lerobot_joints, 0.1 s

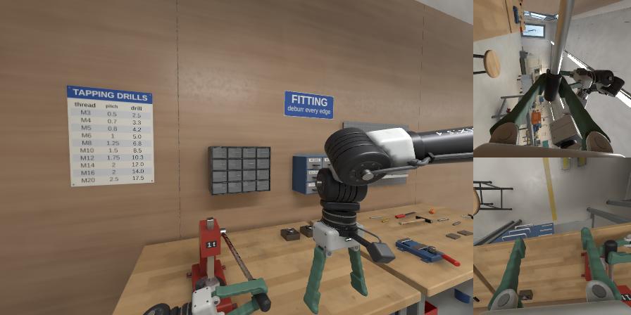R joints -2 138 50 117 -76 37 155, 481 -339 1149, 0 0 -100, 0 100 0, 124. L joints 112 12 -115 83 38 25 -6, 564 -195 1118, -9 -98 20, -10 21 97, 20. Torso joints 412. Camera 218 -26 1470, 96 -29 -4, -29 -96 0
{"right_j1.pos": -1.5, "right_j2.pos": 138.1, "right_j3.pos": 50.2, "right_j4.pos": 116.7, "right_j5.pos": -75.6, "right_j6.pos": 37.3, "right_j7.pos": 154.8, "right_grip.pos": 100, "left_j1.pos": 112.4, "left_j2.pos": 12.4, "left_j3.pos": -115.4, "left_j4.pos": 82.8, "left_j5.pos": 38.4, "left_j6.pos": 24.8, "left_j7.pos": -6.4, "left_grip.pos": 16, "t1.pos": 411.5}

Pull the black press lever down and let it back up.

{"right_j1.pos": -1.7, "right_j2.pos": 138.2, "right_j3.pos": 50.0, "right_j4.pos": 116.3, "right_j5.pos": -75.5, "right_j6.pos": 37.3, "right_j7.pos": 154.4, "right_grip.pos": 100, "left_j1.pos": 109.6, "left_j2.pos": 10.4, "left_j3.pos": -117.2, "left_j4.pos": 76.8, "left_j5.pos": 39.4, "left_j6.pos": 28.9, "left_j7.pos": -12.0, "left_grip.pos": 0, "t1.pos": 411.1}
